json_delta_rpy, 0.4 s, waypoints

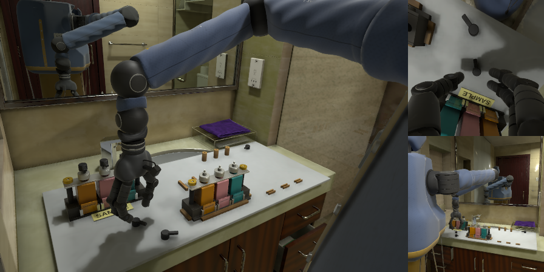R 673 -110 875, 0 0 -100, -14 99 0, 51, tips 0 -37 176, 15 37 178, -15 36 178. Base. Camera 133 241 1348, 61 -70 -37, -74 -67 6

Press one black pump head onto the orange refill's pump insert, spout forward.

{"arm": {"position": {"x": 0.2, "y": -0.5, "z": -21.5}, "grip": 0.14, "thumb": {"thumb_x": 0.0, "thumb_y": 16.3, "thumb_z": 0.1}, "index": {"index_x": 0.0, "index_y": -16.5, "index_z": 0.1}, "middle": {"middle_x": 0.0, "middle_y": -15.9, "middle_z": 0.1}}}
